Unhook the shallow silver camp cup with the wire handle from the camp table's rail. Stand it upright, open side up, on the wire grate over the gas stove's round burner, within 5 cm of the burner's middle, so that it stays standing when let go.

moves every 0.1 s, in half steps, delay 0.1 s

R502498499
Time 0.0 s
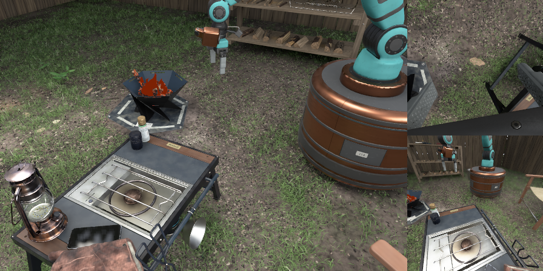C537 R514636543500600500530500405110

R502502490501500502500
R503508476501500504500
R504518452504500507500
R505530428507502512500
R510542406513504518500
R511552389515504524500
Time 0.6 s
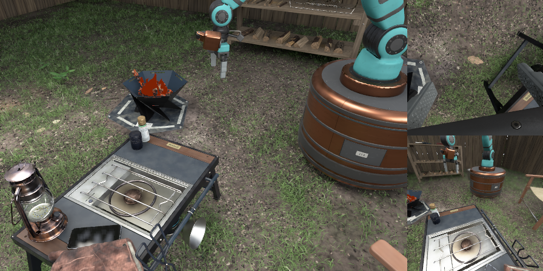C537 R515641533494600504529506404110

R516554385519504529500
R514554386517502530500
R516550392517502530500
R516548395514502530500
R519548398514500530500
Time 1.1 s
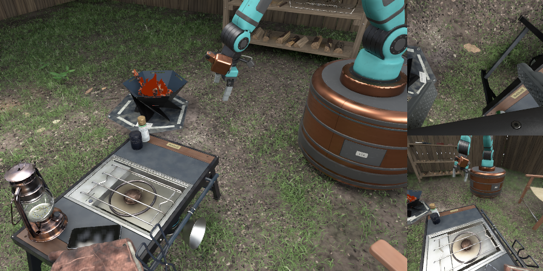C537 R518651512476596516525522406110

R519550395513498531500
R518552391511496532500
R520556384507494533500
R519558380506492535500
R521560375504492536500
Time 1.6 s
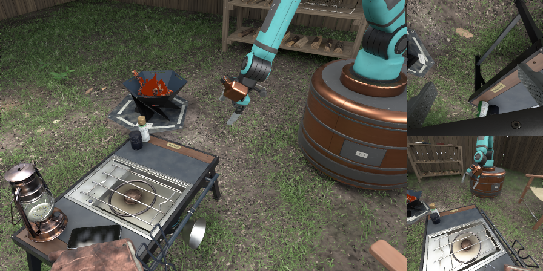C537 R522664487453585524520536409110

R521562375504492536460
R522562374504490536460
R521560375503490534460
R519562374500490534460
R518562375500490534476
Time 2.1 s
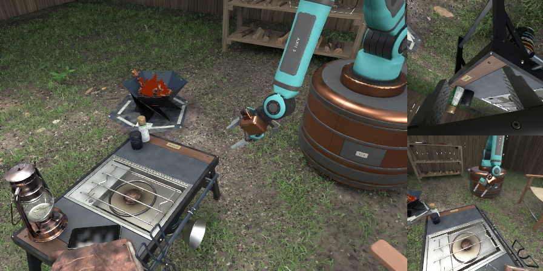C537 R526676463434572523516543411054

R518564375499490533500
R516566376499490533500
R512568378497490531500
R508570379497492531500
R502572378498492528500
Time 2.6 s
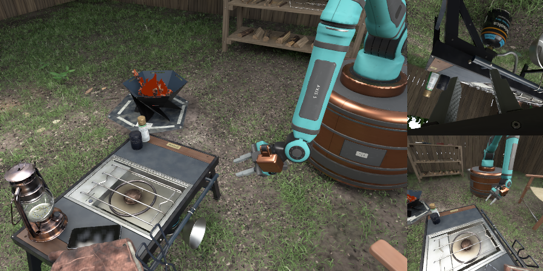C537 R529691437418554518511546412040

R496574380498492525500
R483578386499494524500
R466578398501494523500
R447572422501496520500
R436558446501498517500
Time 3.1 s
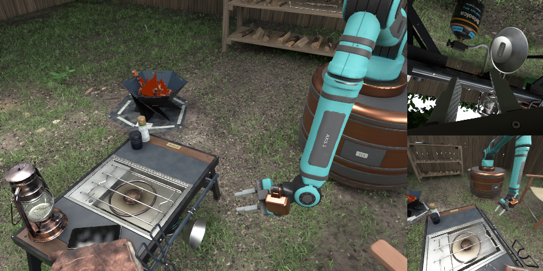C537 R525709411408537514506548412040

R440540472500498513500
R453522490
R472508500
hold
hold
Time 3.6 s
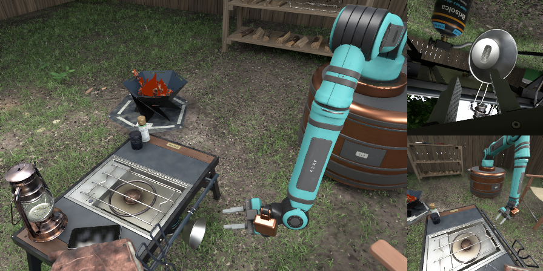C537 R516715408406532514504548413040

hold
hold
hold
hold
R500494503
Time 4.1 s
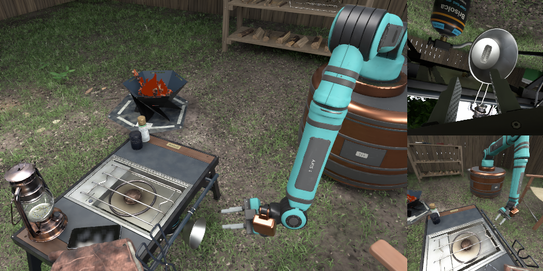C537 R516715408406532514504548413040

hold
hold
hold
R488496502
R475496505
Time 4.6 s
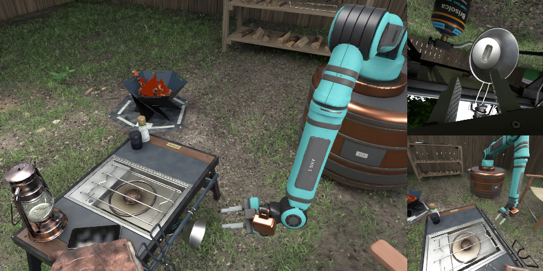C537 R515714408406532514504548413040

R454500510
R441504513
R428510514
R425514513
R434516511
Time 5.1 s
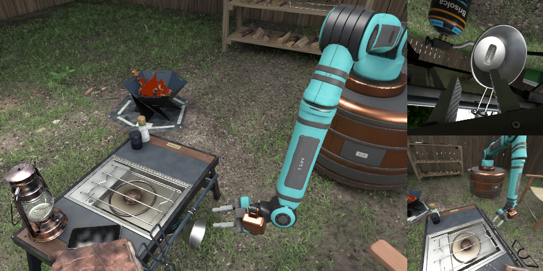C537 R505716410406532514504548413040

R445514509
R458510506
R470508504
R483504504
R491498502
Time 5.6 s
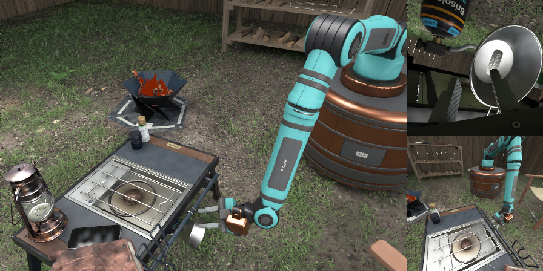C537 R494719412406532514504549413040

hold
R500496500498500501460
hold
hold
hold
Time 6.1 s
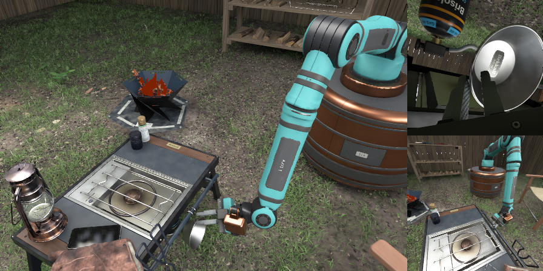C537 R494719412406532514504548412003

R500494500
R500484500
R500472500
R503458500
R504456499
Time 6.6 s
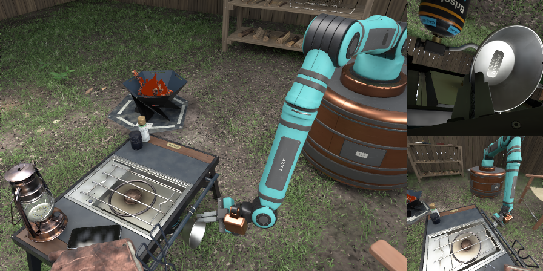C537 R494717412406532514504548412003

R504466499
hold
hold
hold
hold
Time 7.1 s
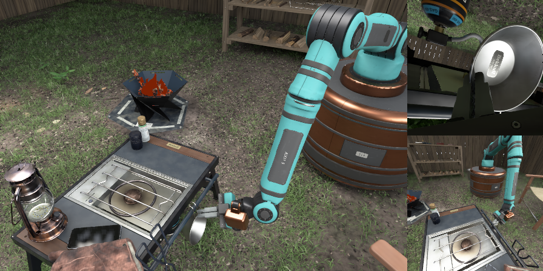C537 R494712412406532514504548412003

hold
R500496500
hold
hold
R515496493
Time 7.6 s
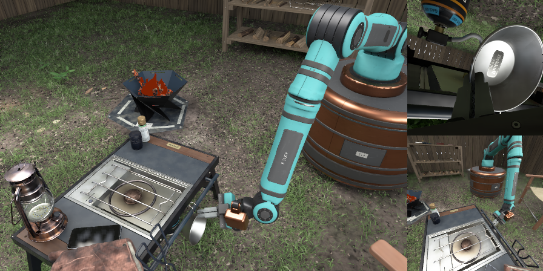C537 R494712412406532514504548412003

R532494486497502500500
R558486472491508495500
R572476468482514491500
R574456467473520486500
R565438474467524483500
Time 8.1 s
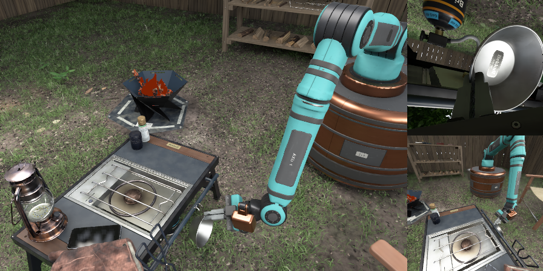C537 R503710407408536516501543410003

R542420485463526481500
R522408495462528480500
R498406504462528480500
R482408510462528480500
R467414517460528481500
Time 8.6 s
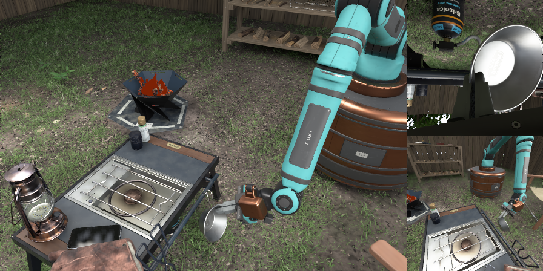C537 R510694405418553521487519403003

R456420522460528481500
R447426524460526481500
R438434526462526480500
R431442527463526481500
R425450526463528481500
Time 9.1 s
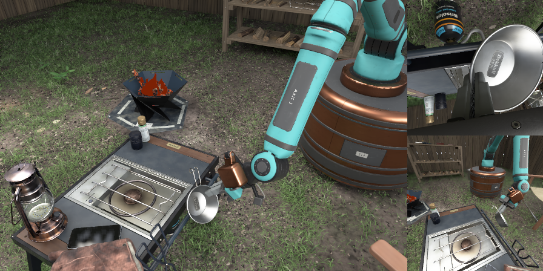C537 R500679409430569519469495405003

R421460527462526483500
R418466527462526483500
R415476530462526483500
R412482529462526483500
R411490528460526481500
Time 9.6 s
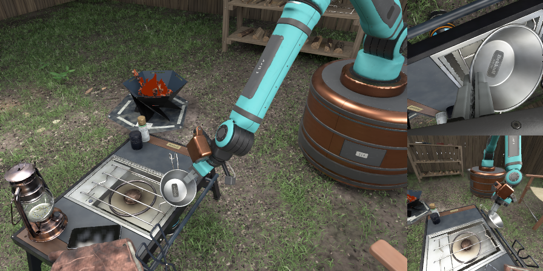C537 R481672416445583510447475419003

R411498528460526481500
R411506528460526481500
R413514527462528483500
R413522524463528481500
R417532523463526481500
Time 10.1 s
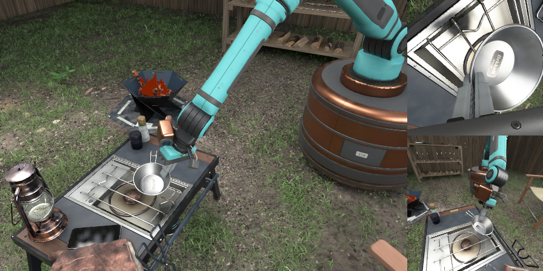C537 R464674421457590496431464437003

R425538519465524483500
R437542519468522487500
R453540513479514491500
R468534511489508496500
R484522506
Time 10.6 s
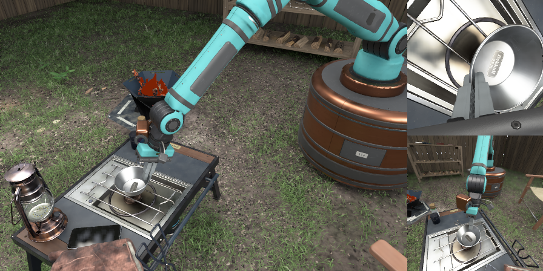C537 R450683424465592483418461457003

hold
hold
hold
R501498502
R501500502
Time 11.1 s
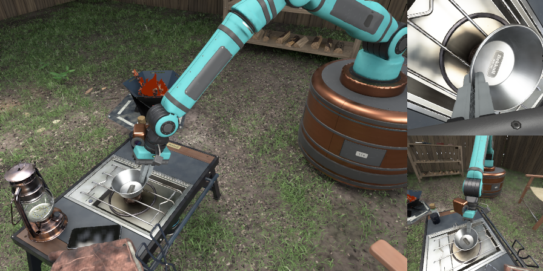C537 R448685425465592482418461458003

R501502502
R501504502
R501504502
R501504502
R500504500
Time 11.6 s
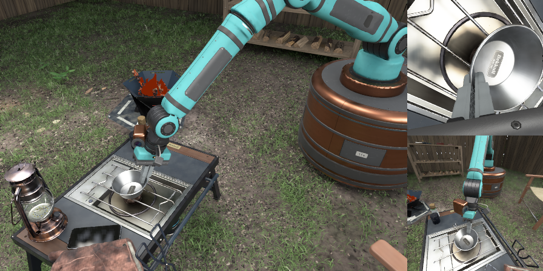C537 R449687425465592482418461458003

R500504500
R500506500
R501496502
hold
hold
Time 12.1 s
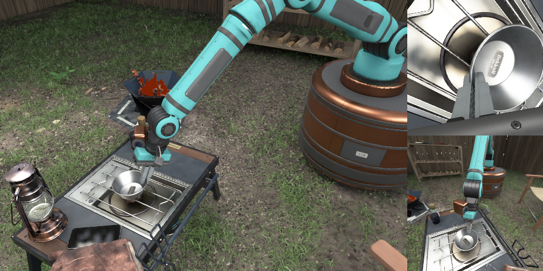C537 R449687425465592482418461458003

hold
hold
hold
R500496500500500500531
hold
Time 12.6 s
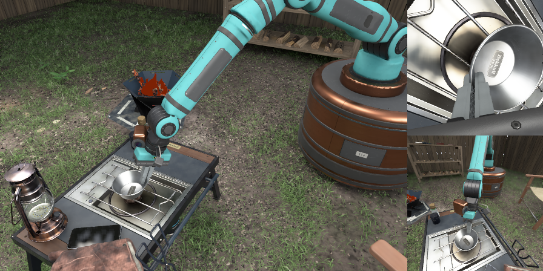C537 R449687425465592482418461458003

hold
hold
R503490503
R508478506
R516454510
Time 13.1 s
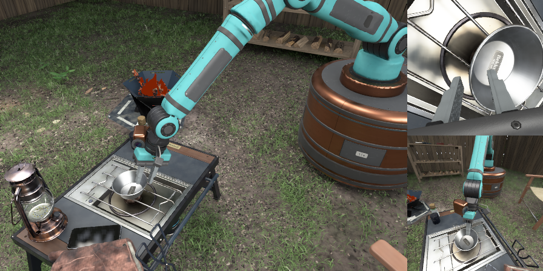C537 R449686425465592482418461458034

R524430513
R531408515500500500540
R535388517500500500540
R537384519500500497540
R534388519500500497540
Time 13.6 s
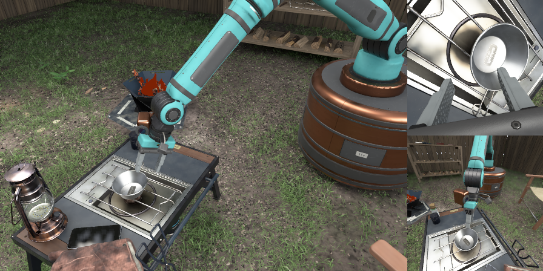C537 R454670428465592482418461458074

R527408517
R520432512500500500500
R512456508
R505476503
hold
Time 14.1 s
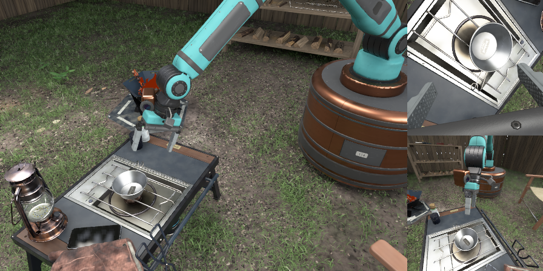C537 R459655430466592482418461458110

hold
hold
R501496502
hold
hold
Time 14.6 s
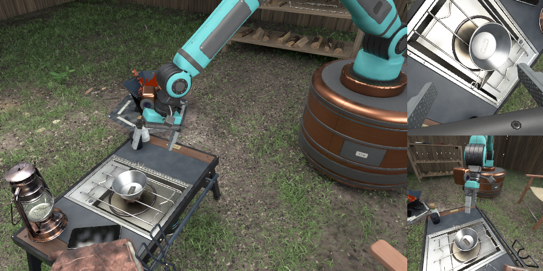C537 R459654430466592482418461458110

hold
hold
hold
hold
hold
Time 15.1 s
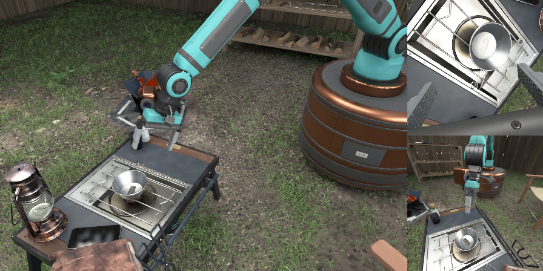C537 R459654430466592482418461458110

hold
hold
hold
hold
hold
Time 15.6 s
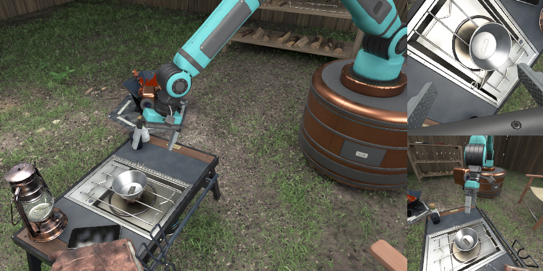C537 R459654430466592482418461458110

hold
hold
hold
hold
hold
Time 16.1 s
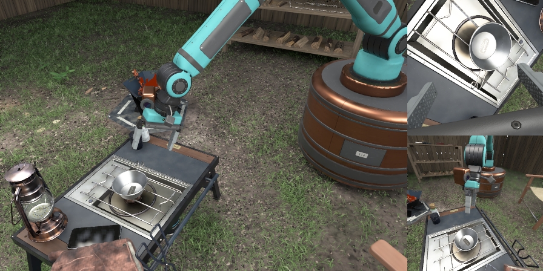C537 R459654430466592482418461458110

done
